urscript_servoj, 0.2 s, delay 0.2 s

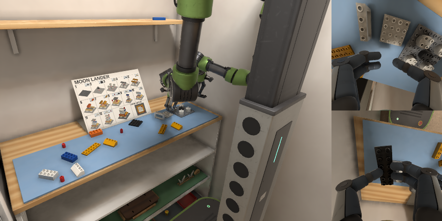R joints -14 -10 112 -41 -99 -98, 403 -217 148, 0 0 -100, -24 97 0, 14, tips 0 -16 130, 12 15 131, -12 15 131. L joints -31 6 81 29 -58 130, 464 -59 68, 0 0 -100, 33 -95 0, 22, tips 0 20 130, 12 -19 130, -12 -19 130. Torso joints 775. Base. Camera -391 725 626, 68 -58 -44, -64 -77 3
servoj([-0.2357, -0.1783, 1.9495, -0.7097, -1.7212, -1.7075]) # right
rq_move(226) # right
set_thumb([0.000, -0.016, 0.130]) # right
set_index([0.012, 0.015, 0.131]) # right
set_middle([-0.012, 0.015, 0.131]) # right
servoj([-0.5355, 0.1057, 1.4127, 0.5092, -1.0096, 2.2756]) # left
rq_move(210) # left
set_thumb([0.000, 0.020, 0.130]) # left
set_index([0.012, -0.019, 0.130]) # left
set_middle([-0.012, -0.019, 0.130]) # left
set_torso([0.775])
set_base([0.000, 0.000, 0.0000])

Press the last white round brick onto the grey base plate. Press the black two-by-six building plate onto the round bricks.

servoj([-0.2935, 0.0991, 1.4264, -0.6876, -1.6865, -1.3698]) # right
rq_move(255) # right
set_thumb([0.000, -0.010, 0.127]) # right
set_index([0.012, 0.010, 0.128]) # right
set_middle([-0.012, 0.011, 0.129]) # right
servoj([-0.2394, -0.1094, 1.6524, 0.4105, -0.9632, 2.4522]) # left
set_middle([-0.012, -0.019, 0.131]) # left
set_base([0.000, 0.000, -0.0004])
